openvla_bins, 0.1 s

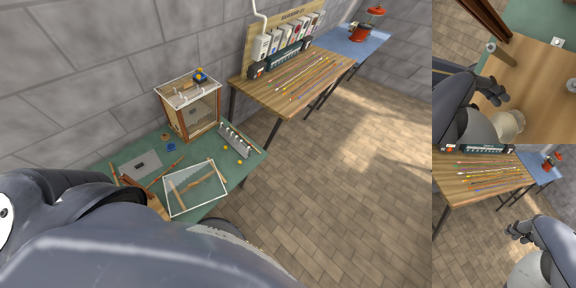R 491 -103 244, 0 55 83, 36 -78 52, 96, tips 15 -12 123, 21 106 124, 4 106 125, -13 107 122, -28 104 102. L -387 388 610, -10 21 97, -20 -96 19, 61, tips 14 -6 124, 24 -81 125, 6 -83 125, -10 -41 62, -22 -39 55. Base. Head 21 56. Camera 1523, 0 -55 -83

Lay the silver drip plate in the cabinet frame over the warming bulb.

128 128 128 128 128 128 255 128 128 128 128 128 128 128 128 128 128 128 128 128 128 128 128 128 128 128 128 128 155 128 128 128 128 128 128 128 128 128 128 128 128 128 128 128 128 128 128 128 128
